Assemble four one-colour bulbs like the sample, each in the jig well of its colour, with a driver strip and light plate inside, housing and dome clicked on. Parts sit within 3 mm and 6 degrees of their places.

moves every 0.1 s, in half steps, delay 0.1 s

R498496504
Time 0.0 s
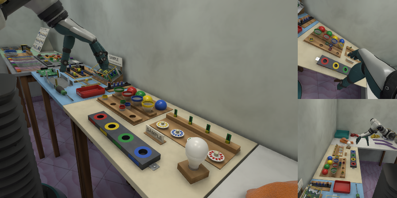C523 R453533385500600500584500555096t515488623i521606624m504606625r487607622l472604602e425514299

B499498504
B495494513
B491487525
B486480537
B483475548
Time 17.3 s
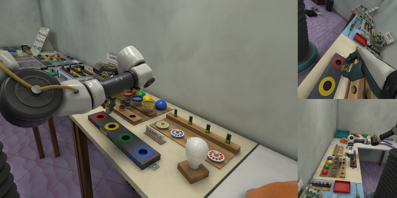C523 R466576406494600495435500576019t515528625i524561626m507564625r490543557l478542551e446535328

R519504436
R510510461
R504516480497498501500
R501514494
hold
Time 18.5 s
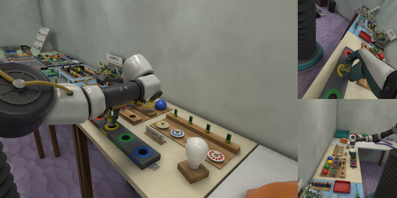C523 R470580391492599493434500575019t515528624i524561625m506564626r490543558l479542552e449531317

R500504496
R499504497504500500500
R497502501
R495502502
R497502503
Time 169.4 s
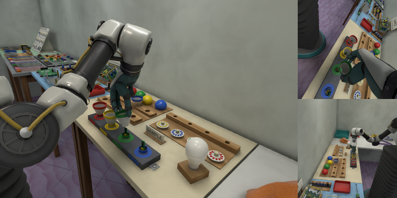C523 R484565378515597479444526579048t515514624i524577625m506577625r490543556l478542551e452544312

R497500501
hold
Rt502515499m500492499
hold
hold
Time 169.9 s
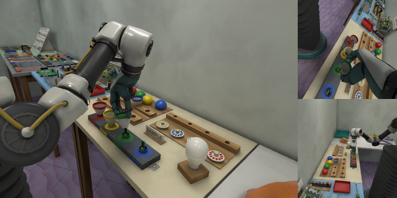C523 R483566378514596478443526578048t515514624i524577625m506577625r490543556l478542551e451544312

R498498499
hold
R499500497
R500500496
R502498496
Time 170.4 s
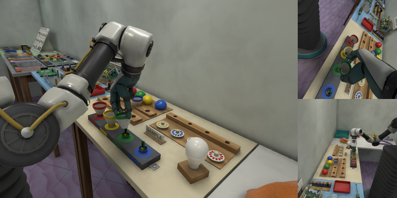C523 R484567377514596478443526578048t515513625i524577625m506577626r490543556l478542551e451544312

R502498496502500501500
R502500496504500502500
R502500495507500505500
R502502495509500508500
R502504495512500512500
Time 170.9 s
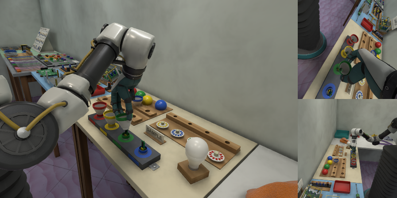C523 R484567376513597480443524579048t515513625i524577625m506577626r490543556l478542551e453542308

R502510495514500513500
R503514493513502510500
R502516495508502506500
R501514498
R497510501
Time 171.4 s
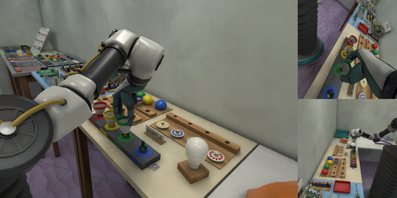C523 R485570375504599489442511581048t515513625i524577626m506577626r490543556l478542551e457536298

R496506500
Rt500516497m500493498
R497500501
R497500503
R497500507
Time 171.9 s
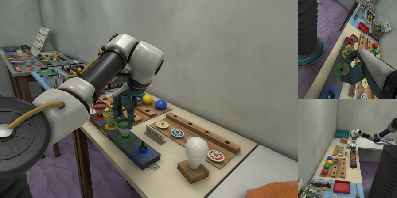C523 R485572375504599490442511581048t515513625i524577626m506577626r490543556l478542551e456537298

R499498508502500501500
hold
R499500502503500503500
R499500497503500503500
R500502496505500504500
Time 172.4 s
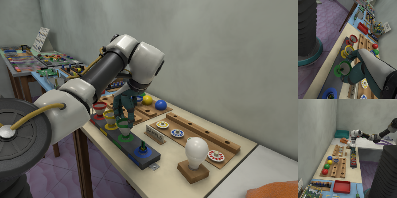C523 R485573376503600491442509581048t514513624i524577626m506577625r490543556l478542551e456538299

R501502492507500505500
R503500493508500508500
R502500495508500506500t502516498
R502500496507500505500
hold
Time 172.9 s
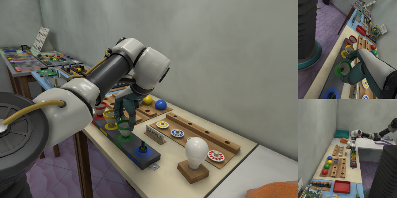C523 R486574375498600496442502581048t514513624i524577626m506577625r490543556l478542551e458534295

hold
hold
Rt501508499i499496499m500497499
R497496501t499500500i500500501m500499500
R497492501t500498500i500502500m500502500
R499488502t500496500i500504500m500504500
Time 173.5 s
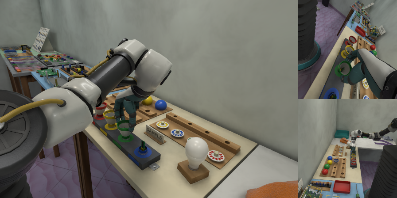C523 R486574375497600498442500581051t515512624i524578626m506578626r490543556l478542551e458533294

R499480506t500491500i500512499m500511500r500499502l500499501
R499474513500502500500m500511500r500497503l500499503
R498478534500506500500t500496500m500507500r500498506l500499503
R501486557500508500500i500501500r500499504l501499505
R503492582501512498500
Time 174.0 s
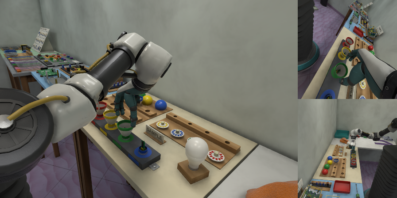C523 R486570379497600498444500583071t514504624i524590625m506590626r490540561l478540554e459533296

R504496596501514498500r500500502l500500503
R505500605501516498500l500500502
R504502606501516498500r500500502
R505502609502516496500r500500502
R504502606500516496500r500500502l500500501
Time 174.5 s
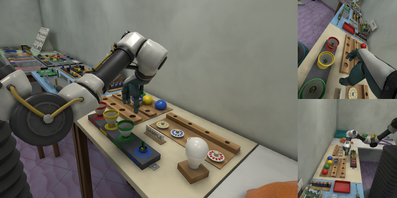C523 R488570403497600499454500589070t514504624i524589625m506590626r490540564l478540558e451544326

R504502606500516496500r500500502
R504502606502516496500
R505502603502516496500l501499501
R507504595502514496500
R504504580502512496500
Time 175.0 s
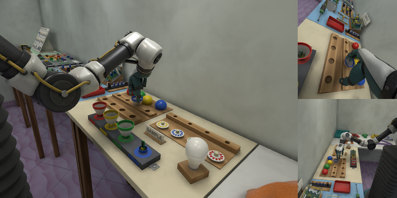C523 R490572429499600499467500594070t514504624i524589625m506590626r490540566l479539560e445540354

R502506564502510496500
R501510542501508498500
R500512524
R500508509503504499500
R498502504503502499500
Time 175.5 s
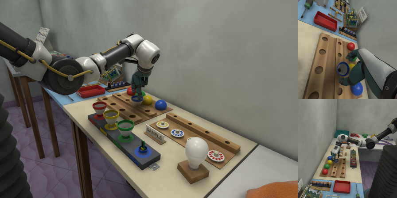C523 R491575442499600499473501596070t514504624i524589625m506590626r490540566l479539560e443534366

R498500499
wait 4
R496496498
hold
hold
hold
R496506498t500506500i500494500m500495500
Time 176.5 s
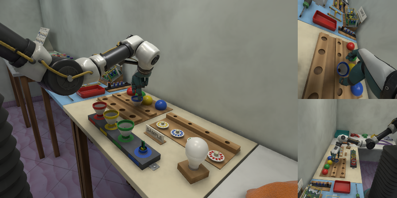C523 R491575442500600500473500596070t514504624i524589625m506590626r490540566l479539560e443534365

R497514497
R497518497t500506500i500495500m500495500
R498512499t500505500i500495500m500495500
Rt500505500i500495500m500495500
Rt500504500i500495500m500495500
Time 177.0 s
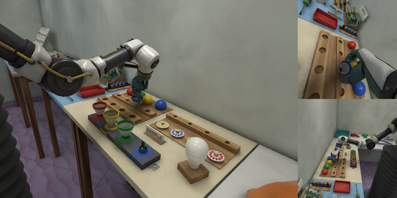C523 R491579442500600500473500596057t515511624i524582625m506583626r490540566l479539560e443534365

R498496499t500504500i500495500m500495500
Rt500499500i499500500m500495500
Rt501501500i499500500m500499500
Rt501507500i500497500m500498499r500500499l500500499
R498494499t501514498i500494499m500496498r500500497l500500497
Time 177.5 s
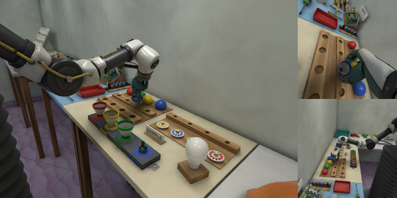C523 R491579442500600500473500596051t515512624i523579625m506578626r490540566l479539560e443534365

R498488499t501516498i500492499m500493498l501500497
R497478497t500514498i499493499r500500497
R498468490498498499500t500515498i499491499m500492498r500500497l501500497
R500466470496492498500
R502468444494486499500m500492499r500500497l500500498
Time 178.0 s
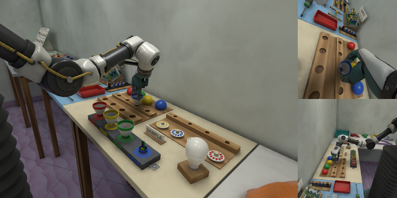C523 R491575440500600500472500596048t515515624i524578625m506578625r491540561l480539556e443535365

R505474419492482499500t501515498r499500497l500500498
R507474405492480499500
R508474392490476498500r500501498l500501498
R508474388490476498500
R508476388490476498500
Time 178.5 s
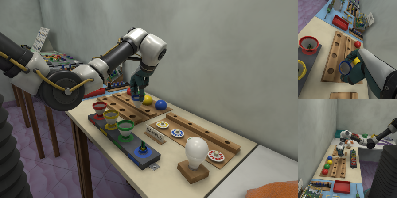C523 R493569418503600493457507590048t515514624i524577625m506578626r490540558l479540553e448539353

R508476388488476497500r499501499l500501499
R508476388488476497500
R508476388490476498500
R508476386491476496500r500501499l500501499
R508476386491474496500
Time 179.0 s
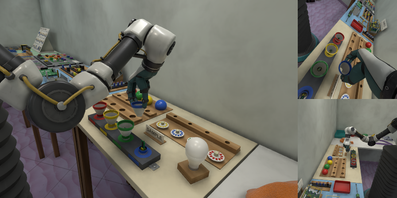C523 R495564390508599486440516578048t515514624i524577625m506578626r490542557l478541551e456540331

R507478389491476496500
R506484396491478496500
R504494410493482497500
R503506429495484498500
R501516457496490498500
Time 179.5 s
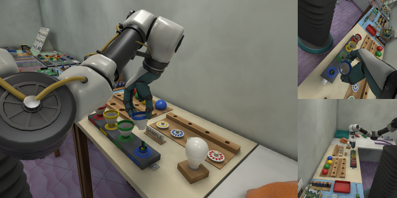C523 R498561365515597481427524564048t515514624i524577625m506578626r490542556l478542551e464530302

R499520482496494498500
R500516496
hold
R499500502
R497498501
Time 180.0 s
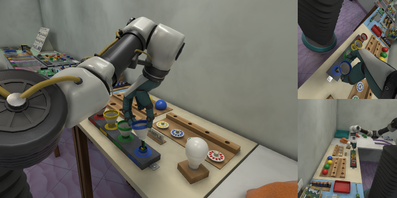C523 R498565361517597480425525561048t515514624i524577625m506578626r490542556l478542551e464528297

hold
hold
R498500499501500498500
R498504499
R496506498
R496504500
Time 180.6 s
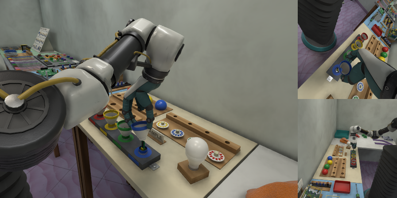C523 R498566361517597480425526561048t515514624i524577625m506578626r490542556l478542551e464528296

R497502501t502515498i498492499r500501500
hold
hold
hold
hold
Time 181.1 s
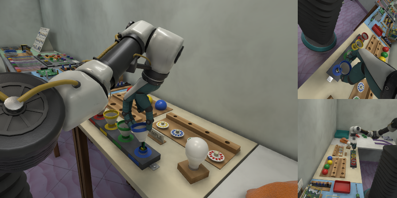C523 R498567361517597480425526561048t515514624i523578625m506577626r490543556l478542551e463529296

hold
hold
R497498501
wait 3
R499498502
hold
R500498500t500515498m501493498
R502498496
R502498495
R502498495502500501500
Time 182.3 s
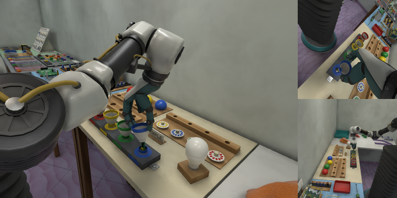C523 R498567361517597480425526561048t515514624i523578625m506577625r490543556l478542551e463529297

R502498496503500503500
R502498496507500505500
R502502496509500508500
R502504495513500510500
R505510493514500513500
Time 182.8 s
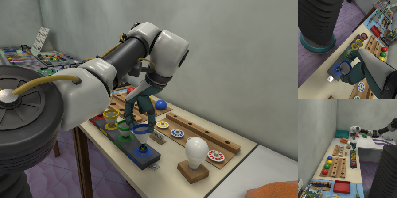C523 R499567359514598484424521562048t515514624i523578625m506578625r490543556l478542551e464526294

R506512492513500510500
R504514495508500506500
R501512498
R498510499
R496506498
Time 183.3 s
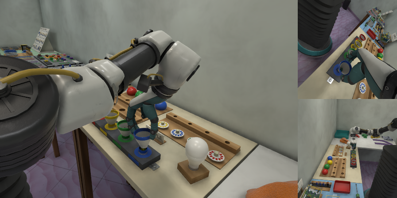C523 R500571358507599493423510563048t515514624i523578625m506578625r490543556l478542551e465523291

R496502500
R495500502
R496498505
R498498505
R498498505
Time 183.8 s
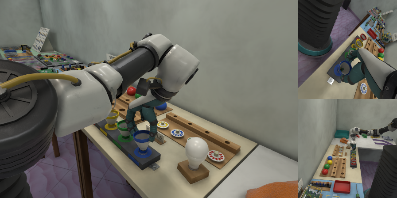C523 R500573358507599493423510563048t515514624i523578625m506578625r490543556l478542551e465524291

R498498505501500503500
R499498502503500503500
R501500498505500504500
R501500494505500504500
R501500494507500505500
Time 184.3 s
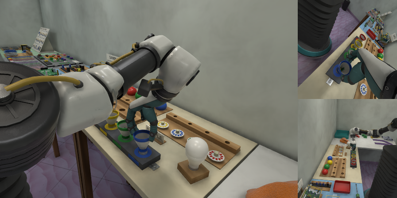C523 R500573359505600494423508563048t515514624i523578625m506578625r490543556l478542551e465525292

R502500495508500506500t499515498i500492499
R502502495508500506500
R502502496
R499500497503500503500
hold
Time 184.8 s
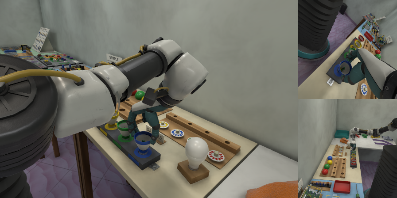C523 R501574358501600500423501563048t513514624i524577625m507578625r490543556l478542551e465523290

Rt502515498
hold
hold
Rt501508499i499496499m500496499
R497494501t499500500i500499500m500500501
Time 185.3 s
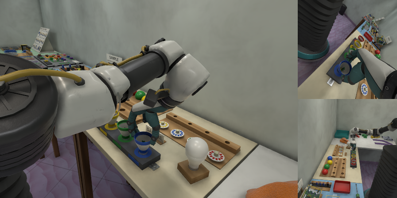C523 R501574358500600501423499563048t514514624i524577625m507578625r490543556l478542551e465522290

R497492501t499498500i500502500m500502500
R497488501t500496500i500504500m500504500
R497480501t501492500i500510500m500509499r500499502l500499501
R498474499t501494500r500500504l501497503
R498470499t501497500i500505500r500499504l501498505
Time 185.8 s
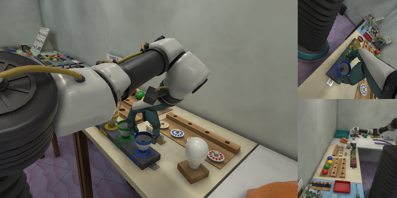C523 R501572358500600501423499563059t514509624i524583625m507583626r490543557l478541551e466521289

R497472501m500501500r500497504
R497480501t501500500r500498504l500500502
Rr500499505l500501503
Rr500501503
Rr500500502l500500502
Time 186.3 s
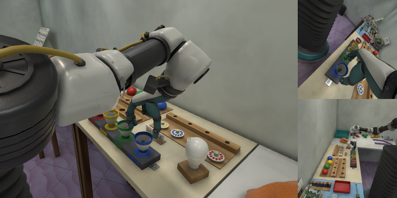C523 R501568358500600501423499563067t515506624i524588625m507588625r490540564l478539556e468518288

Rr500500501l500500501
Ri499501500m500499500
Rt500496501i497505501m499489498
Rt500489500i495512500m498467481
Rt500485499i493515498m499461463l501499501
Rt500487498i494511498m501472459
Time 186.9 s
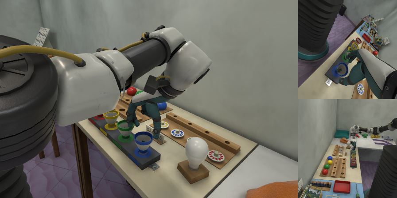C523 R501568358500600501423499563067t515501625i521594626m505571620r490540566l478540559e467518288

hold
hold
Rm500499494
Rm500500495
R500496504500502500500t500517502i499489502
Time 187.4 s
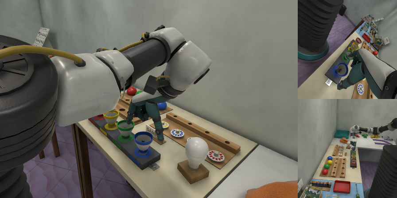C523 R501568358500600501423499563071t515488623i515605624m506543578r490540566l479539560e467518288

R503490512500506500500
R510490528500514500500t500514501i500486501
R517494547498522499500t500510500i500489500
R523500567498528499500t500510500i500490500
R528504582501534498500t500512500i500490500
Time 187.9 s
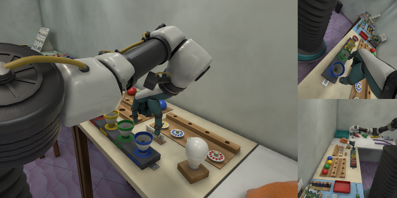C523 R503567363500600500428499570044t515507625i515589626m506543574r490540566l479539560e467521292

R532508592501540498500t500510500i500490500
R534512593501542498500t500508500i500489500
R534514593498542499500t500500499i500497499
R534514593498542499500t501506499i501492499m500500499r500500499l500500499
R530512585501538498500t500500499i500497500m500501500r499500500l500501500
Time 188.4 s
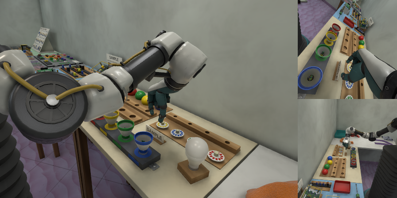C523 R511570384499600500455500589023t515520625i515574626m506543574r490540566l479539560e464533315

R526514575501534498500t501506499i501493499m500500499r500500499l500500499
R521514557501528498500t500501500i500499500m500500501r500500501l500500501
R513516536499520497500t500503500i500496499m500499500r500500499l500499500
R505512518t499498501i499502501m500500501r500500501l500500501
R499508506501504498500t500504500i500496500m500500499r500500499l500500499
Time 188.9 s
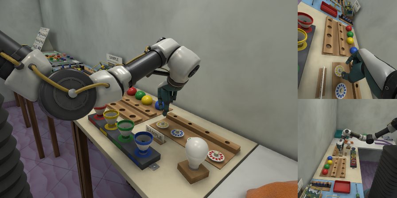C523 R517574401499600500478500598017t516524624i516569625m506543574r490540566l479539559e461535333

R500500500t500499500i500502500m500501501r500500501l501500500
Rt500499500
Rl500500501
hold
hold
hold
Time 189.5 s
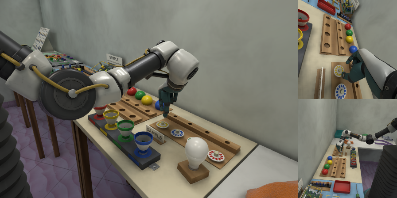C523 R518576402500600500482500598019t515523624i515570625m506544575r490540567l478539560e461535334

hold
R496496498
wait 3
R497514497t500505500i500497500
R498534495
R497546497t500505500
R498542499t500504500i500497500
R497530501t500504500
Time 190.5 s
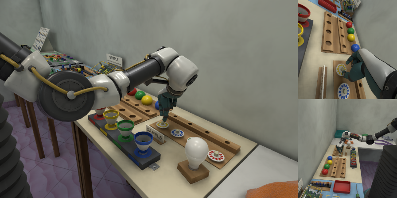C523 R518582401500600500482500598013t515528624i516568625m506544575r490540567l478539560e460536334

R497516501i500497500
R496506498t500503500i500497500
Rt500504500i500497500
R496500498i500497500
Rt500501500i500497500
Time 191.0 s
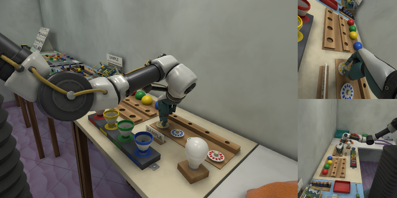C523 R518586401500600500482500598006t515533624i516564625m506544575r490540567l478539560e459536335

Rt500498500i500496500
R497498501i500496500
R496490498i500496500
R495480498i500496500
R480470496500502500500i501496500
